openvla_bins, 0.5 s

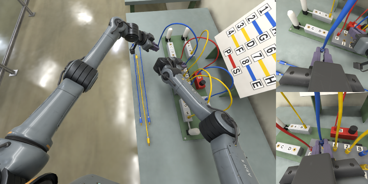R 282 -163 752, 77 -14 62, 43 83 -34, 14. L 111 -273 747, 68 8 73, 27 90 -35, 14. Base. Camera 754, 0 -36 -93

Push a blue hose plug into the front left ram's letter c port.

131 128 131 128 128 128 0 129 129 130 128 128 128 0 128 128 128
